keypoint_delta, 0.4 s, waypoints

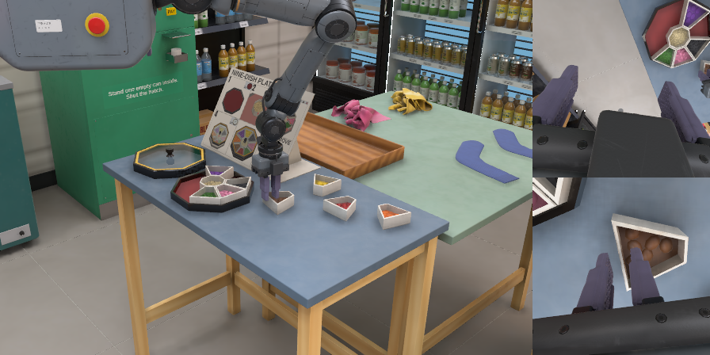R 11 776 1544, 0 100 0, 88 0 47, 22. L -372 386 1636, 0 100 0, 100 0 10, 94. Base. Camera 1674, 0 42 91, 100 0 0

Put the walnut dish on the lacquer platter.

R500513499520499512481499491 L500500500 B500500500
